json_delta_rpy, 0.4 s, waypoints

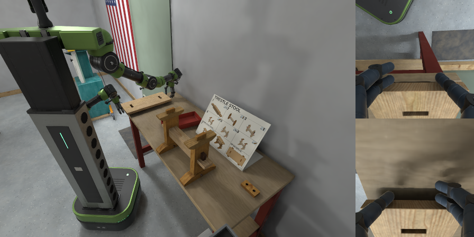R 634 -502 36, -13 16 -98, -74 -67 -1, 66, tips 0 -42 145, 12 41 147, -12 41 146. L 364 -121 35, 11 -17 -98, 88 48 1, 66, tips 0 42 146, 12 -41 147, -12 -41 146. Base. Camera -891 -688 833, 82 6 -57, 5 -100 -2

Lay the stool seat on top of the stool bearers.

{"right": {"position": {"x": 0.0, "y": 0.4, "z": -5.0}, "rotation": {"roll": -0.1, "pitch": -0.1, "yaw": 0.0}, "thumb": {"thumb_x": 0.0, "thumb_y": -0.1, "thumb_z": 0.0}, "index": {"index_x": 0.0, "index_y": -0.1, "index_z": 0.0}, "middle": {"middle_x": 0.0, "middle_y": -0.3, "middle_z": 0.0}}, "left": {"position": {"x": 0.4, "y": -1.3, "z": -4.3}, "rotation": {"roll": -0.1, "pitch": -0.1, "yaw": 0.0}, "index": {"index_x": 0.0, "index_y": -0.2, "index_z": 0.0}, "middle": {"middle_x": 0.0, "middle_y": 0.3, "middle_z": 0.4}}, "base": {"forward": -0.1, "left": -0.1, "turn_left": 0.0}}
